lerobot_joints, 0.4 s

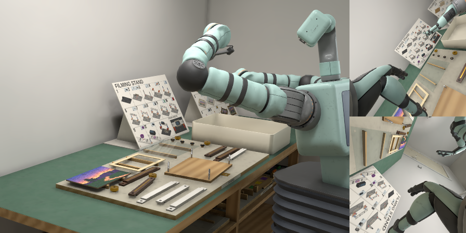R joints 85 53 -62 92 63 -17 -40, 689 -36 249, 94 20 -29, -16 98 15, 81, tips 13 -10 103, 18 89 104, 3 90 105. L joints 99 84 -47 123 124 -114 101, 469 222 315, 0 0 -100, -100 0 0, 81, tips 13 10 103, 18 -89 104, 3 -90 105. Torso joints 177. Base. Camera -673 1531 560, 67 -71 -20, -72 -69 4
{"right_j1.pos": 85.2, "right_j2.pos": 53.2, "right_j3.pos": -61.6, "right_j4.pos": 91.8, "right_j5.pos": 62.7, "right_j6.pos": -16.9, "right_j7.pos": -40.3, "right_grip.pos": 100, "right_thumb_x.pos": 12.7, "right_thumb_y.pos": -10.4, "right_thumb_z.pos": 103.3, "right_index_x.pos": 17.8, "right_index_y.pos": 89.1, "right_index_z.pos": 104.2, "right_middle_x.pos": 3.4, "right_middle_y.pos": 89.7, "right_middle_z.pos": 105.3, "left_j1.pos": 98.9, "left_j2.pos": 83.5, "left_j3.pos": -46.6, "left_j4.pos": 122.7, "left_j5.pos": 124.1, "left_j6.pos": -114.2, "left_j7.pos": 101.1, "left_grip.pos": 100, "left_thumb_x.pos": 12.7, "left_thumb_y.pos": 10.3, "left_thumb_z.pos": 103.3, "left_index_x.pos": 17.8, "left_index_y.pos": -89.0, "left_index_z.pos": 104.3, "left_middle_x.pos": 3.4, "left_middle_y.pos": -89.5, "left_middle_z.pos": 105.2, "t1.pos": 176.8, "forward.pos": 0.0, "left.pos": 0.0, "turn_left.pos": 0.0}

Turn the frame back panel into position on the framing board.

{"right_j1.pos": 88.9, "right_j2.pos": 52.5, "right_j3.pos": -64.2, "right_j4.pos": 85.7, "right_j5.pos": 100.3, "right_j6.pos": -49.7, "right_j7.pos": -31.7, "right_grip.pos": 100, "right_thumb_x.pos": 12.6, "right_thumb_y.pos": -10.3, "right_thumb_z.pos": 103.3, "right_index_x.pos": 17.8, "right_index_y.pos": 89.0, "right_index_z.pos": 104.3, "right_middle_x.pos": 3.4, "right_middle_y.pos": 89.6, "right_middle_z.pos": 105.3, "left_j1.pos": 98.8, "left_j2.pos": 83.5, "left_j3.pos": -46.6, "left_j4.pos": 122.8, "left_j5.pos": 124.0, "left_j6.pos": -114.2, "left_j7.pos": 101.1, "left_grip.pos": 100, "left_thumb_x.pos": 12.7, "left_thumb_y.pos": 10.3, "left_thumb_z.pos": 103.3, "left_index_x.pos": 17.8, "left_index_y.pos": -89.0, "left_index_z.pos": 104.3, "left_middle_x.pos": 3.4, "left_middle_y.pos": -89.5, "left_middle_z.pos": 105.2, "t1.pos": 177.1, "forward.pos": 0.0, "left.pos": 0.0, "turn_left.pos": 0.0}
